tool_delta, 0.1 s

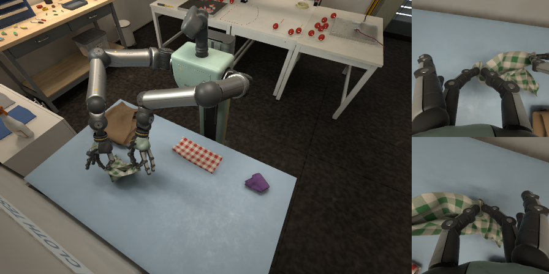R -499 870 469, -6 87 -49, -99 -1 11, 1, tips 0 -9 146, 23 80 144, 0 9 148, -23 80 144. L -327 816 452, -26 78 -57, -90 1 43, 0, tips 0 9 146, 23 -90 139, 0 -8 148, -23 -80 144. Base. Camera 1824, 0 80 60, 100 0 0

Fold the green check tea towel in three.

R515500484497506506499t500510495i500499500m500487495r500500500 L516483497499502500500t500491496i500500500m500512495r500500500 B500500500
